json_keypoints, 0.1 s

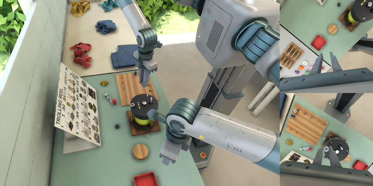R 439 23 241, 1 0 -100, -36 93 -1, 23. L 453 431 265, 0 0 -100, -63 -77 0, 31. Base. Camera 626 639 874, -18 -65 -74, -97 23 3
{"right": {"points": [438.7, 23.9, 361.5, 447.1, 3.3, 241.6, 431.7, 43.6, 241.4]}, "left": {"points": [452.9, 430.9, 384.9, 436.5, 411.4, 264.9, 468.8, 450.6, 264.9]}, "base": [0.0, 0.0, 0.000]}

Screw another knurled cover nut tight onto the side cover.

{"right": {"points": [425.9, 100.9, 370.1, 435.0, 95.0, 250.1, 418.5, 106.7, 250.0]}, "left": {"points": [453.0, 430.6, 384.7, 436.7, 411.2, 264.7, 468.9, 450.4, 264.7]}}
